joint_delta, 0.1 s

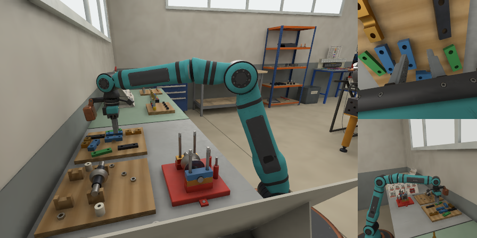R joints 24 17 81 0 83 -25, 760 -315 941, 0 1 -100, 0 100 1, 38. Base. Camera 667 551 1282, -23 -91 -34, -97 25 -1

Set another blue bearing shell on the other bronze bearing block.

R512529480498489488500 B500500500
